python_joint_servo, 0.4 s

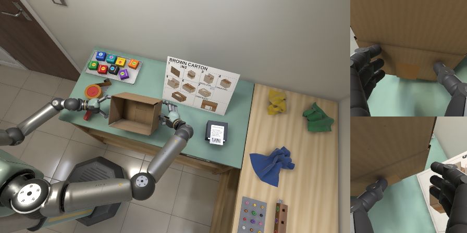R joints 71 61 -93 58 -30 52 100, 658 -402 148, 41 75 -52, 86 -12 50, 69, tips 0 -44 145, 23 43 147, 0 43 146, -23 43 147. L joints 11 7 -23 90 -43 -11 70, 565 -117 116, 44 -87 -22, -80 -27 -53, 80, tips 0 50 145, 23 -50 146, 0 -48 147, -23 -48 147. Torso joints 805. Base. Camera 297 -647 1224, 31 15 -94, 43 -90 0
right.servo_j([1.234, 1.072, -1.621, 1.020, -0.523, 0.909, 1.746])
right.gripper.move(0.069)
right.move_thumb(0.000, -0.044, 0.145)
right.move_index(0.023, 0.043, 0.147)
right.move_middle(0.000, 0.043, 0.146)
right.move_ring(-0.023, 0.043, 0.147)
left.servo_j([0.197, 0.122, -0.409, 1.565, -0.755, -0.188, 1.220])
left.gripper.move(0.080)
left.move_thumb(0.000, 0.050, 0.145)
left.move_index(0.023, -0.050, 0.146)
left.move_middle(0.000, -0.048, 0.147)
left.move_ring(-0.023, -0.048, 0.147)
torso.move(0.805)
base.move(0.000, 0.000, 0.000)

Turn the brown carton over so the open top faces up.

right.servo_j([1.227, 1.012, -1.636, 0.994, -0.539, 0.875, 1.750])
right.gripper.move(0.074)
right.move_thumb(0.000, -0.049, 0.145)
right.move_index(0.023, 0.042, 0.146)
left.servo_j([0.211, 0.059, -0.338, 1.589, -0.911, -0.449, 1.719])
left.gripper.move(0.079)
left.move_thumb(0.000, 0.048, 0.145)
left.move_index(0.023, -0.046, 0.147)
left.move_middle(0.000, -0.049, 0.147)
left.move_ring(-0.023, -0.047, 0.147)
